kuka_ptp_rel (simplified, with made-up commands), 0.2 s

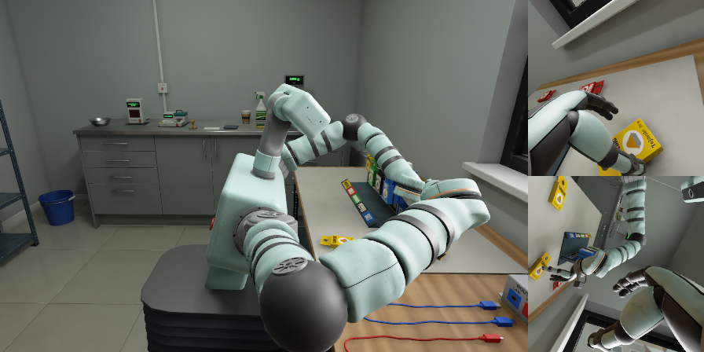R joints 106 111 -72 125 -21 34 52, 484 -198 280, 81 41 -42, -35 91 21, 65, tips 13 0 104, 18 78 105, 3 78 105. L joints 131 38 -111 96 -128 87 -69, 605 47 61, 18 -16 -97, -72 -70 -2, 71, tips 13 2 104, 18 -82 106, 4 -81 106. Torso joints 143. Base. Camera 113 -784 538, -2 94 -33, 100 2 0

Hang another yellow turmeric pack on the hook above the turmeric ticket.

R: GRIP(65.4)
L: PTP_REL {A1 -0.07, A2 0.28, A3 -0.10, A4 0.26, A5 -0.13, A6 -0.13, A7 0.09}
L: GRIP(70.7)
